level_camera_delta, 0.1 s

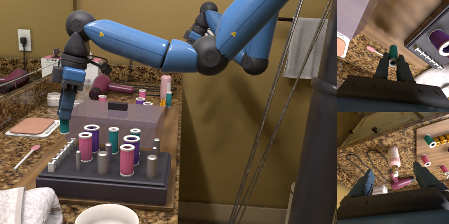R 82 203 1483, -39 92 6, -16 0 -99, 94. L -252 270 825, -20 98 -8, 39 1 -92, 23. Base. Camera 399, 2 29 96, 100 -6 0

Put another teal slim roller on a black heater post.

R500500500 L518477460499504499492 B500500500
